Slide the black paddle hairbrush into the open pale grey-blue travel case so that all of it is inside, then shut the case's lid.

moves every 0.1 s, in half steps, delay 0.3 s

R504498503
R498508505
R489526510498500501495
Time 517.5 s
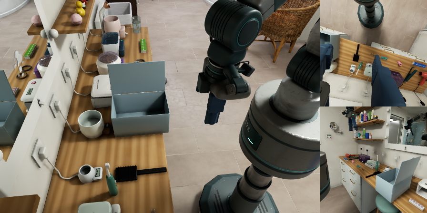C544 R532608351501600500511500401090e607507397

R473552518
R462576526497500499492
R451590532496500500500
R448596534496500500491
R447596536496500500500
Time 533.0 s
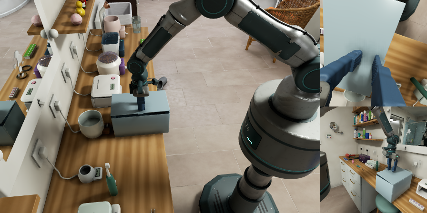C544 R477690444500600500512500401031e541555429

R503522496
R502522499
hold
hold
R504496498
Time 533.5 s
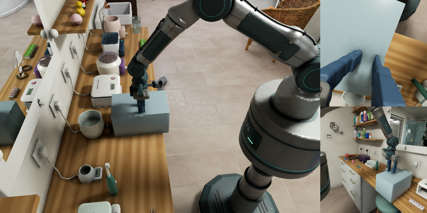C544 R477693444500600500512500401031e539558430

R505472497500500500528
R512432496
R522396495501500502540
R538386492501500502538
R544396489500500500518
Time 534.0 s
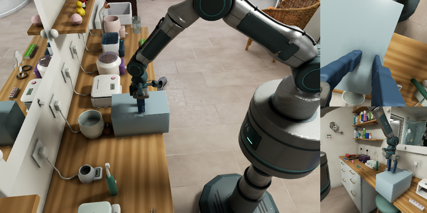C544 R477691444501600500512500401039e540557429

R540422491
R530446493
R518474495
R507488496
hold
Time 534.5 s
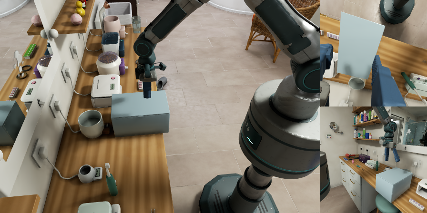C544 R486667442499600500512500401090e553538426

hold
hold
hold
hold
hold
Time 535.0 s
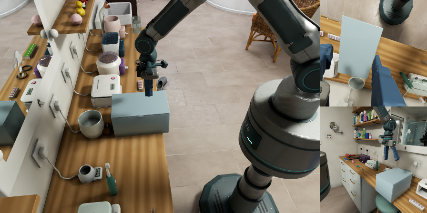C544 R487665442500600500512500401090e555536426

hold
hold
hold
hold
hold
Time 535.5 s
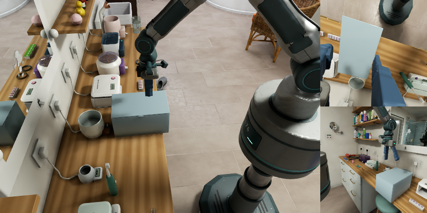C544 R487665442500600500512500401090e555536426

hold
hold
hold
hold
hold
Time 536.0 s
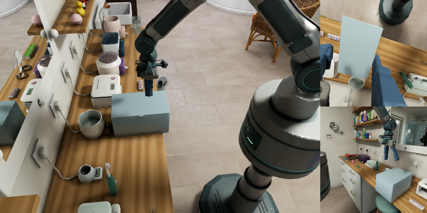C544 R487665442500600500512500401090e555536426

hold
hold
hold
hold
hold
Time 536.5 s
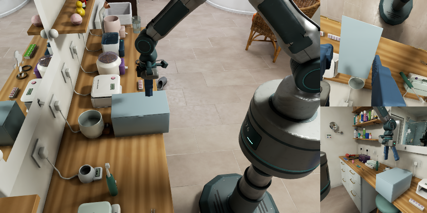C544 R487665442500600500512500401090e555536426

done
